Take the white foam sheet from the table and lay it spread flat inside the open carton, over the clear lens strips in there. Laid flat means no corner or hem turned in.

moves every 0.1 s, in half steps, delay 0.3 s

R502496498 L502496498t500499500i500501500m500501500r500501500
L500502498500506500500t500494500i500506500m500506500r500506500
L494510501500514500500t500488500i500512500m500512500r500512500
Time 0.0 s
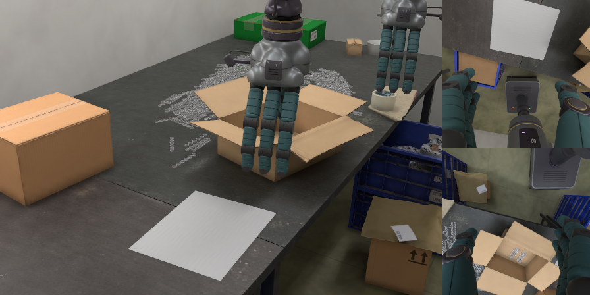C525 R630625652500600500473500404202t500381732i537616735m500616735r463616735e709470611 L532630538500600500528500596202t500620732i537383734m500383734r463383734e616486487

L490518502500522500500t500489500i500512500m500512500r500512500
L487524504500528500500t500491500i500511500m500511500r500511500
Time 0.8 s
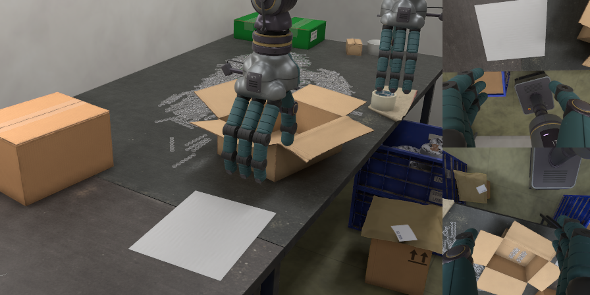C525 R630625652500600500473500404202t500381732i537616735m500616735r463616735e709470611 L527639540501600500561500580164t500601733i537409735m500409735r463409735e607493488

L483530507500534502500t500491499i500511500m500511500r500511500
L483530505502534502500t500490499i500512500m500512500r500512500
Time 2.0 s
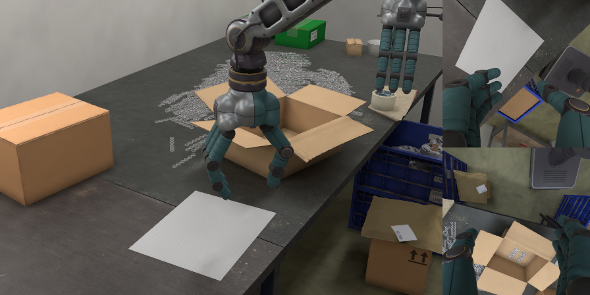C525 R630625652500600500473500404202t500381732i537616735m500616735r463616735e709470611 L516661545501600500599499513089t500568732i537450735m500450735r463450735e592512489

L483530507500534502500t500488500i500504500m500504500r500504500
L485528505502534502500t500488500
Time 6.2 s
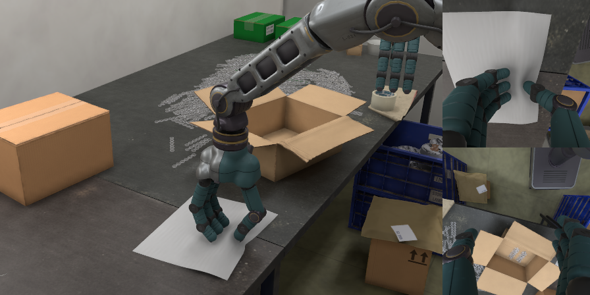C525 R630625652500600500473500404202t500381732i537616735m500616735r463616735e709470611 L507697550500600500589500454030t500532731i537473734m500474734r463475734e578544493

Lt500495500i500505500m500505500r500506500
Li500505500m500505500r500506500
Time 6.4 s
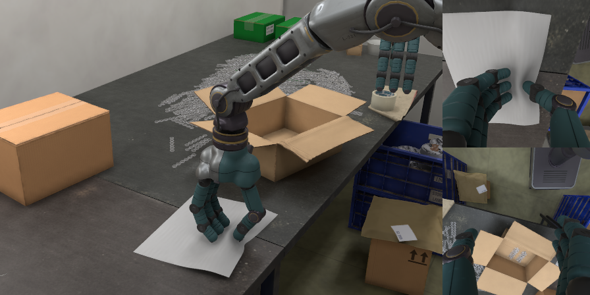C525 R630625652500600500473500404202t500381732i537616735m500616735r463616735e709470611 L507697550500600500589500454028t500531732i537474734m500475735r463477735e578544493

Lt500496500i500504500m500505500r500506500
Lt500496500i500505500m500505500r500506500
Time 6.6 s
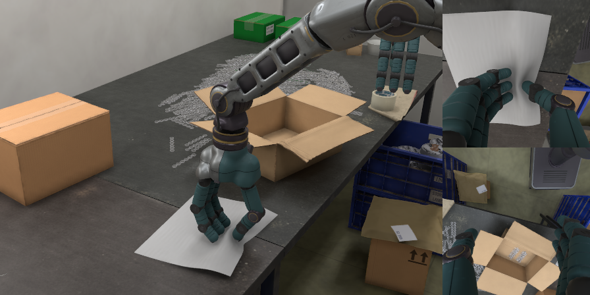C525 R630625652500600500473500404202t500381732i537616735m500616735r463616735e709470611 L507697550500600500589500454023t500529732i537476734m500478735r463480735e578544493

Lt500496500i500504500m500505500r500506500
Lt500496501i500504500m500505500r500505500
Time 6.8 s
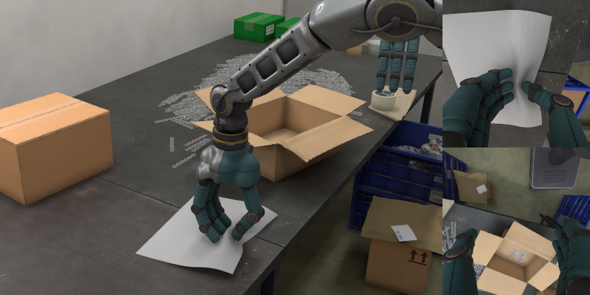C525 R630625652500600500473500404202t500381732i537616735m500616735r463616735e709470611 L507697550500600500589500454017t500527731i537479734m500481735r463483735e578544493

Lt500497501i500504500m500505500r500505500
Lt500496500i500504500m500505500r500505500
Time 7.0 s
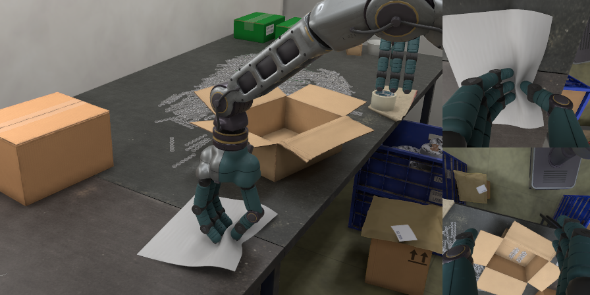C525 R630625652500600500473500404202t500381732i537616735m500616735r463616735e709470611 L507697550500600500589501454012t500524731i537482734m500484734r463487735e578544493

Lt500496500i500504500m500505500r500504500
L502506498t500496500i500504500m500505500
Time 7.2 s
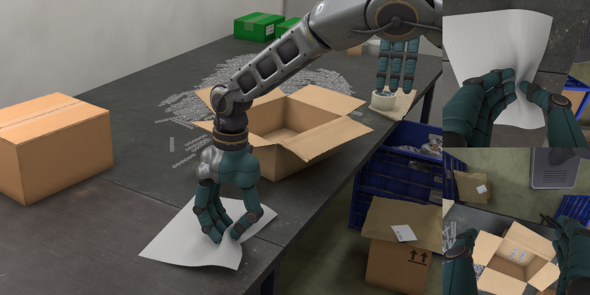C525 R630625652500600500473500404202t500381732i537616735m500616735r463616735e709470611 L507697550500600500589500454007t500522731i537484734m500487734r463490735e578544493

L502502498t500501500i500504500m500505500
L504488497i500504500m500501500
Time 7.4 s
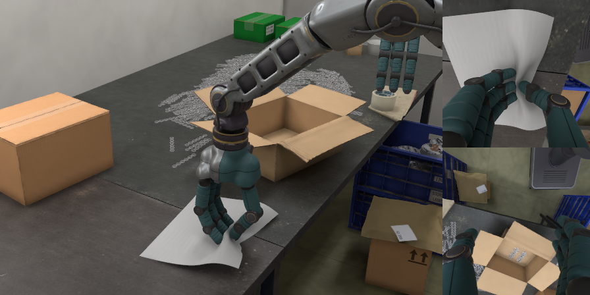C525 R630625652500600500473500404202t500381732i537616735m500616735r463616735e709470611 L507697550500600500589500454002t500520732i537487734m500490735r463494735e578544493

L504466497i500505500
L502436502502500502500i500505500m500500499
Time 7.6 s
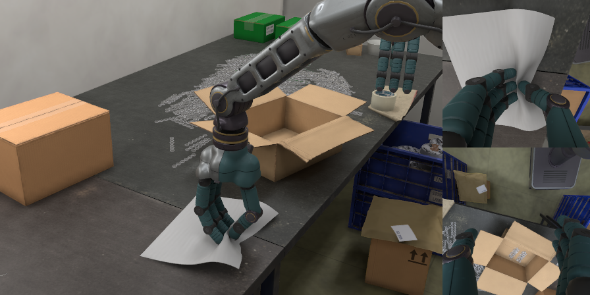C525 R630625652500600500473500404202t500381732i537616735m500616735r463616735e709470611 L507697550500600500589500454001t500520732i537489734m500491735r463494735e578544493

L505412505502500502500t500495498i500501499m500504498r500503499
L505398507503500504500t500491497i500501498m500507498r500505498
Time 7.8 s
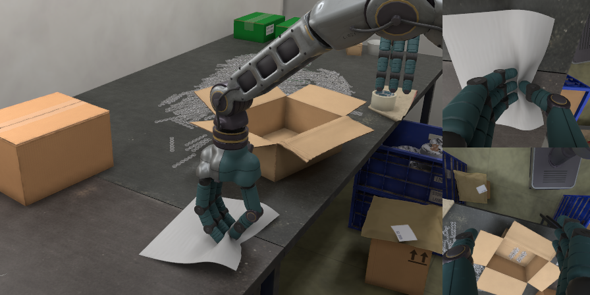C525 R630625652500600500473500404202t500381732i537616735m500616735r463616735e709470611 L507696550500600500589500454002t500522732i537491734m500491735r463495735e578543493

L506392509505500503500t500487495i500503498m500509497r500506497e520442478
L506390511505500503500e520446476
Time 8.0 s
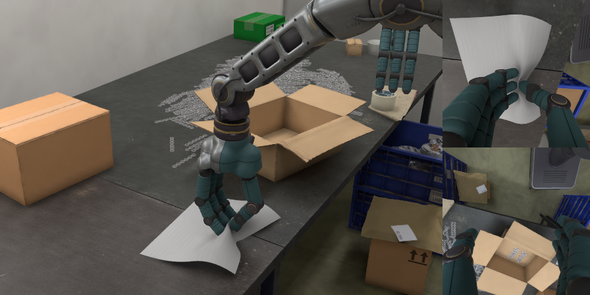C525 R630625652500600500473500404202t500381732i537616735m500616735r463616735e709470611 L507688551498600501589502454002t500522732i537494734m500491735r463495735e579538491

L506390511504500501500i500502499
L509390519504500501500
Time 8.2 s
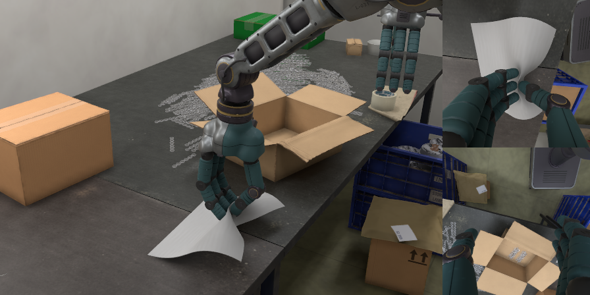C525 R630625652500600500473500404202t500381732i537616735m500616735r463616735e709470611 L507677552496600503589505454001t500520731i537494733m500491735r463498734e582530490

L511392525504500501500r500501500
L512396534505500503500
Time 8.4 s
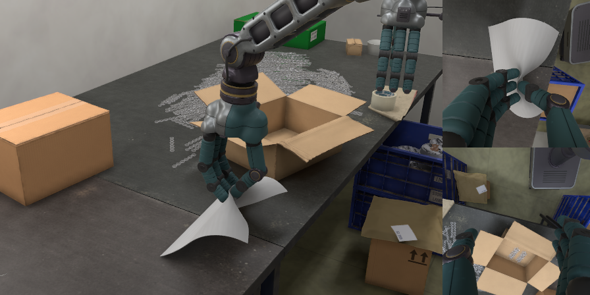C525 R630625652500600500473500404202t500381732i537616735m500616735r463616735e709470611 L508665553494600505588507454000t500519731i537496732m500490736r463500732e585522486

L516400542505500503500
L519404549505500503500
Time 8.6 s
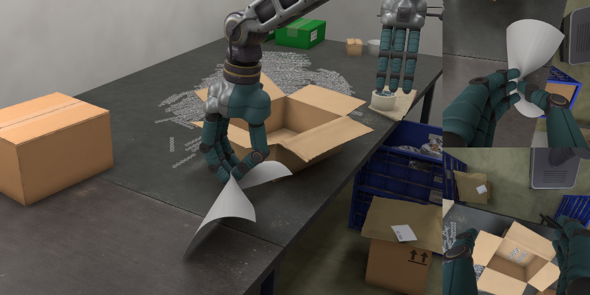C525 R630625652500600500473500404202t500381732i537616735m500616735r463616735e709470611 L509654556493600507588509454000t500519731i537497732m500490736r463500732e589516484

L518408556505500503500
L521414561505500503500
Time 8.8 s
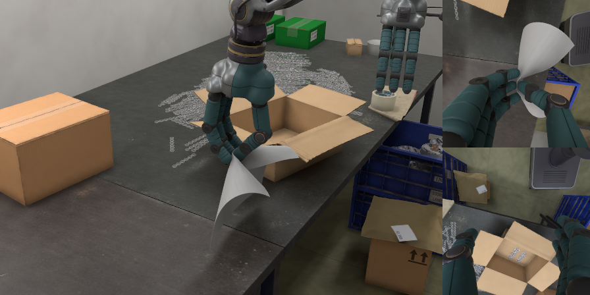C525 R630625652500600500473500404202t500381732i537616735m500616735r463616735e709470611 L510643560491599509588512454000t500519731i537497732m500490736r463501732e592510484

L522420567505500503500
L524424567505500505500
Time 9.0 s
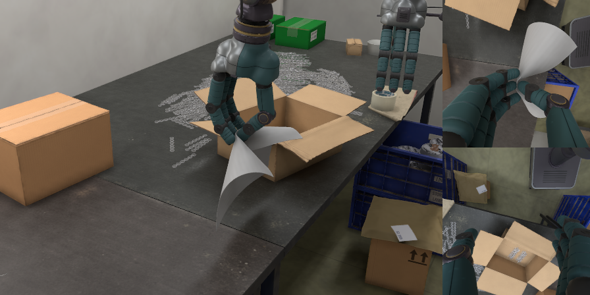C525 R630625652500600500473500404202t500381732i537616735m500616735r463616735e709470611 L512633566489599511588514455000t500519731i537497732m500490736r463501732e596505484

L522430565505500505500
L517442552505502503500
